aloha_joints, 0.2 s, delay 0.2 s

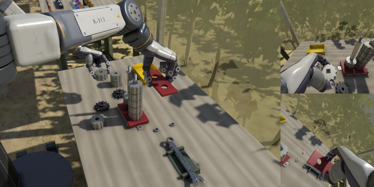R joints 115 73 -121 111 63 -57 44, 552 -392 303, 0 -14 -99, 100 0 0, 45, tips 15 16 124, 23 76 126, 6 76 125, -10 43 56, -22 41 51. L joints 26 25 -64 119 -2 -73 99, 458 -30 138, 14 -54 -83, -97 -26 0, 50, tips 14 -13 124, 24 -77 125, 7 -78 126, -10 -43 56, -22 -42 51. Torso joints 765. Base. Camera 274 -877 677, 32 73 -61, 92 -40 1
[0.446, 0.435, -1.109, 2.071, -0.028, -1.277, 1.721, 0.52, 0.014, -0.013, 0.124, 0.024, -0.077, 0.125, 0.007, -0.078, 0.126, -0.010, -0.043, 0.056, -0.022, -0.042, 0.051, 2.010, 1.282, -2.106, 1.933, 1.104, -1.000, 0.763, 0.46, 0.015, 0.016, 0.124, 0.023, 0.076, 0.126, 0.006, 0.076, 0.125, -0.010, 0.043, 0.056, -0.022, 0.041, 0.051, 0.765, 0.000, 0.000, 0.000]

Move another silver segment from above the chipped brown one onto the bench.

[0.295, 0.554, -1.140, 1.981, -0.174, -1.032, 1.816, 0.37, 0.016, -0.040, 0.119, 0.023, -0.064, 0.123, 0.007, -0.064, 0.122, -0.011, -0.042, 0.056, -0.022, -0.042, 0.051, 2.010, 1.282, -2.106, 1.933, 1.104, -1.000, 0.762, 0.31, 0.015, 0.037, 0.120, 0.022, 0.065, 0.124, 0.006, 0.066, 0.122, -0.011, 0.043, 0.056, -0.021, 0.041, 0.052, 0.765, 0.000, 0.000, 0.000]
